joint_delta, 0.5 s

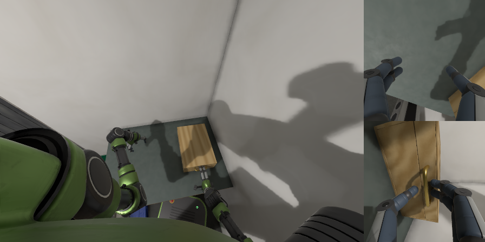R joints -39 -31 91 -21 -27 33, 356 -69 95, 89 37 -25, 23 9 97, 24, tips 0 -21 146, 12 20 147, -12 19 147. L joints 41 -3 101 40 -91 99, 405 406 168, 0 0 -100, 73 -68 0, 89, tips 0 53 146, 12 -53 147, -12 -52 147. Torso joints 820. Base. Camera 101 16 1016, 56 12 -82, 22 -98 0

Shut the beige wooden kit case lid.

R493450561520471485576t500467500i500539499m500542499 L500500501500500500501t500500500i500500500m500500500 B500500500
